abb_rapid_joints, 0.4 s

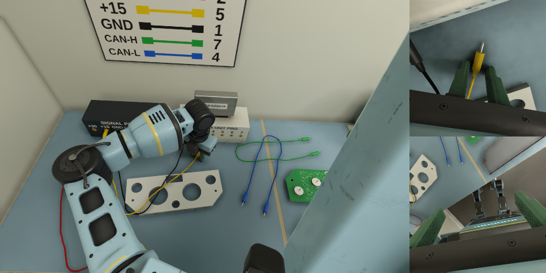R joints 164 3 -76 71 -50 115 -97, 364 28 439, 0 0 -100, 0 -100 0, 110. L joints 104 63 -75 102 83 -91 30, 504 367 15, 0 -1 -100, -15 -99 0, 26. Torso joints 353. Base. Camera 118 225 662, 58 18 -79, 36 -93 5
T_ROB_R: MoveAbsJ [164.5,2.5,-75.7,71.0,-50.0,114.9,-96.6], vmax, fine, tool0;
T_ROB_R: g_MoveTo 110.0;
T_ROB_L: MoveAbsJ [103.9,63.0,-75.1,102.5,82.7,-91.0,29.7], vmax, fine, tool0;
T_ROB_L: g_MoveTo 26.3;
Set_torso [353.0];
Set_base [0.0,0.0,0.0];

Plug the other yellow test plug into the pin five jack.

T_ROB_R: MoveAbsJ [164.4,2.4,-75.8,70.8,-50.1,114.9,-96.7], vmax, fine, tool0;
T_ROB_L: MoveAbsJ [103.6,61.2,-75.2,99.2,82.0,-90.7,26.1], vmax, fine, tool0;
Set_base [0.0,-0.1,0.0];
